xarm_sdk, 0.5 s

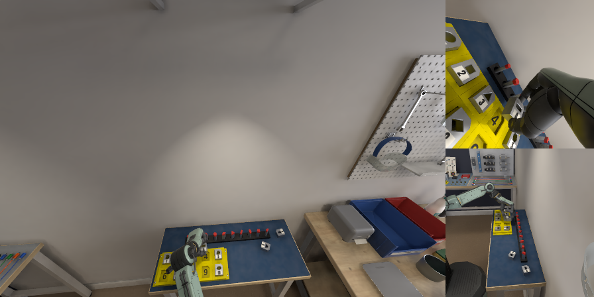R 530 66 63, 8 -41 -91, 99 17 1, 24, tips 20 27 148, 20 85 150, 8 54 76, -13 51 67. Base. Head -5 31. Camera 120 -7 921, 85 -7 -52, -8 -100 0
arm.set_servo_cartesian([529.6, 66.4, 62.7, 179.3, 25.0, 99.5])
arm.set_gripper_position(175)
arm.move_thumb(19.7, 26.6, 148.5)
arm.move_index(19.6, 85.2, 149.7)
arm.move_middle(8.0, 53.7, 76.2)
arm.move_ring(-13.4, 51.3, 67.3)
base.move(0.0, 0.0, 0.0)
head.move(-4.5, 31.4)

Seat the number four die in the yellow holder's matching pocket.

arm.set_servo_cartesian([510.7, 56.7, 38.5, 179.5, 24.8, 89.9])
arm.set_gripper_position(61)
arm.move_thumb(21.7, 53.8, 141.4)
arm.move_index(23.4, 58.2, 141.8)
arm.move_middle(8.0, 53.7, 76.1)
arm.move_ring(-13.3, 50.5, 67.8)
